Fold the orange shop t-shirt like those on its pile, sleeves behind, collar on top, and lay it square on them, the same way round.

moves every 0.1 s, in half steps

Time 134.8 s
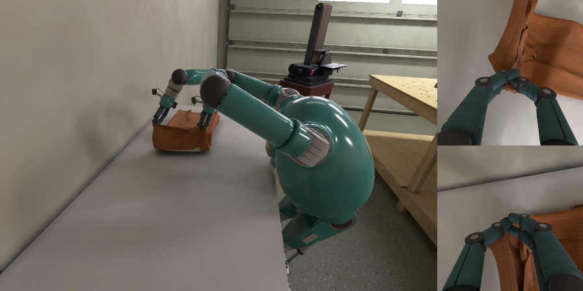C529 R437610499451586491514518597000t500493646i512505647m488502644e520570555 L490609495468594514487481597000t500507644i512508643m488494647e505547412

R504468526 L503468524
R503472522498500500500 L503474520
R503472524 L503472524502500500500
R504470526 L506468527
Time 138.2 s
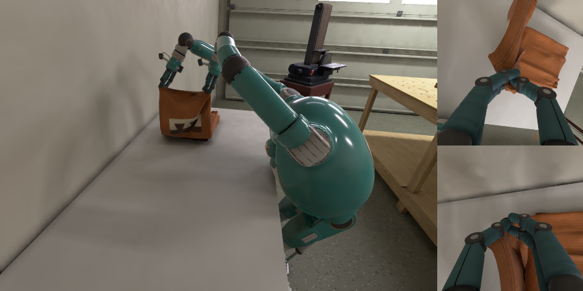C529 R440577527451586489513520597000t500493646i512505647m488502644e530558565 L494576522467593516486479597000t500507644i512508643m488494647e521537440

R499500492 L499500492 B500496500
R499500492 L499500492 B500495500
R499500490 L499500490 B500495500
R498500486 L498498486 B500494500
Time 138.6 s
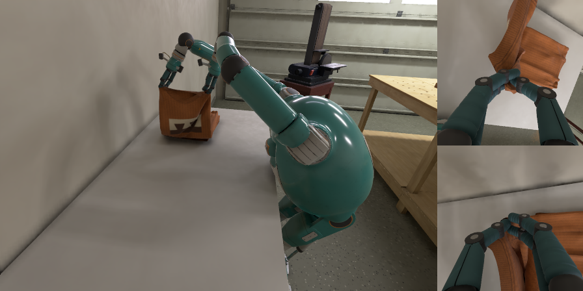C529 R440577527451586489514520597000t500493646i512505647m488502644e529557565 L494577522467593516486479597000t500507644i512508643m488494647e520537440

R497500482 L498498484 B500493500
R498500484 L498500484 B500492500
R498500484 L497500482 B500491500
R497498480 L497500480 B500490500
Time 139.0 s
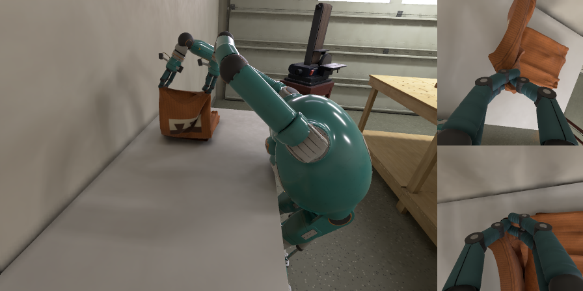C529 R440577527451586489514520597000t500493646i512505647m488502644e529557567 L494576522467593516486479597000t500507644i512508643m488494647e519536439

R497498476 L497500478 B500489500
R497500476 L497500476 B500488500
R495500477 L496500474 B499487500
R494500475 L496500474 B499487500
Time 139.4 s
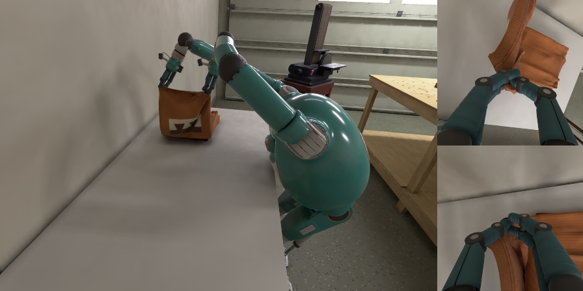C529 R440576526451586489513520597000t500493646i512505647m488502644e528557569 L494576521467593516486479597000t500507644i512508643m488494647e518536439

R496500472 L496500472 B500487500
R496500470 L496500470500500498500 B500486499
R493502469 L494500471 B500485500
R496500470 L496500470 B500485500
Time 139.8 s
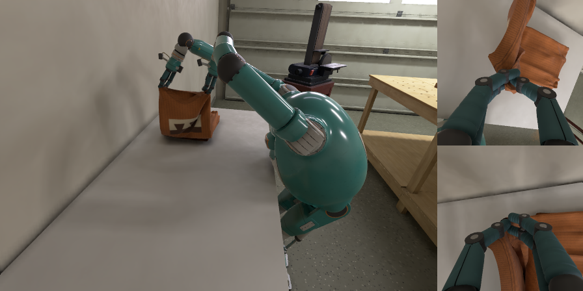C529 R440577526451586489513520597000t500493646i512505647m488502644e527556570 L494576521468593516486479597000t500507644i512508643m488494647e517535439

R495498468 L497500468 B500484500
R495498466 L495498466 B500484500
R495500466 L495498466 B500484500
R495500466 L495500466e499494466 B500483500
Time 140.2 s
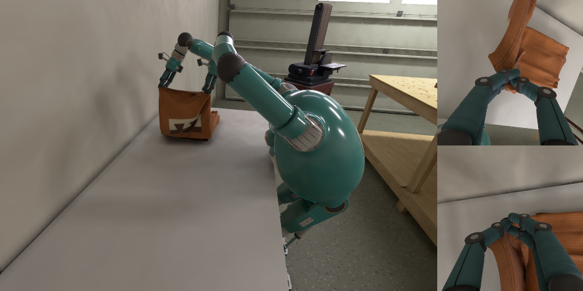C529 R440576526451586489514520597000t500493646i512505647m488502644e525555572 L494576521468593516486479597000t500507644i512508643m488494647e517535438

R495500466 L495500466 B499483500
R495500464 L495500466 B499483500
R495500464 L497500464 B500483499
R493500465 L495500464 B500483499
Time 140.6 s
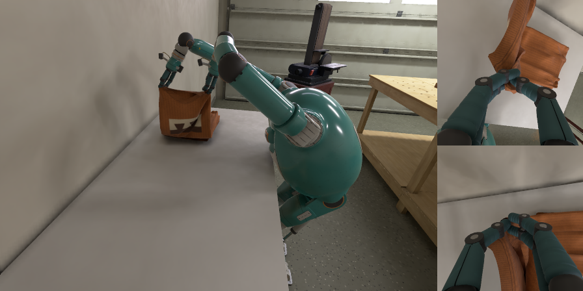C529 R441576526451586489514520597000t500493646i512505647m488502644e525555573 L494576521468593516486478597000t500507644i512508643m488494647e517535438

R493500467 L493500467 B500483500
R495500466 L495500466 B500483500
R495498466 L497500466 B500483500
R495500466 L495500466 B500483500
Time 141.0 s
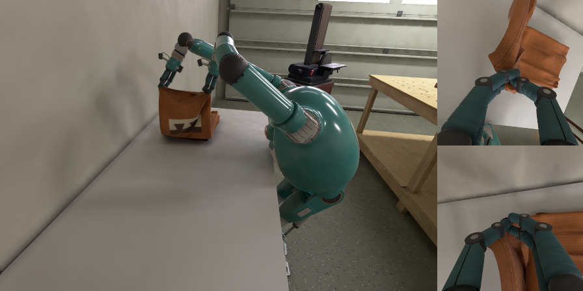C529 R440576526451586489514520597000t500493646i512505647m488502644e525554574 L494576521468593516486479597000t500507644i512508643m488494647e518536438

R495500468 L495498468 B500484500
R495500466 L495500466 B500485500
R493500469 L495500468 B499485500
R494500471 L495500468 B499485500
